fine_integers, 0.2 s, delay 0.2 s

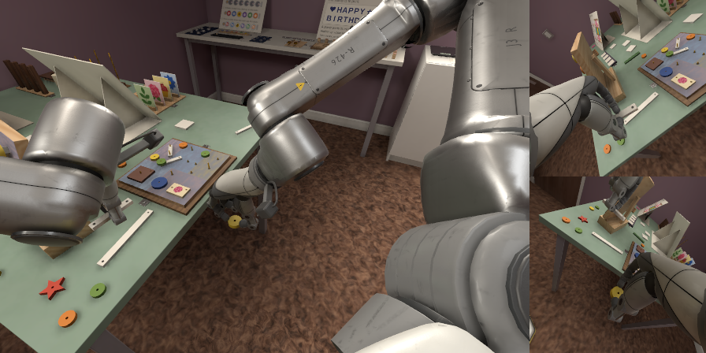R 420 -195 103, 0 0 -100, 88 48 0, 12, tips 17 32 122, 18 71 123, 7 48 73, -11 45 65. L 525 0 162, 0 0 -100, -93 -38 0, 1, tips 18 -39 122, 19 -64 123, 7 -48 69, -11 -45 62. Base. Head -36 42. Camera 122 -52 520, 60 -44 -67, -59 -81 0
41984,-19503,10283,-16032,-26980,37,1155,1657,3176,12231,1772,7134,12332,712,4769,7300,-1062,4470,6466,52541,-18,16245,26056,-17496,-28,67,1775,-3911,12248,1927,-6385,12346,681,-4811,6949,-1076,-4546,6220,0,0,0,-6346,7258

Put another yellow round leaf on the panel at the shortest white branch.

41966,-19487,10295,-16034,-26985,40,0,1557,3564,12107,1793,6820,12229,714,4771,7239,-1064,4454,6393,52522,-1,16253,26048,-17488,-36,0,1678,-4332,12059,1962,-5986,12186,683,-4819,6950,-1075,-4553,6222,2508,-12481,558,-6336,7259
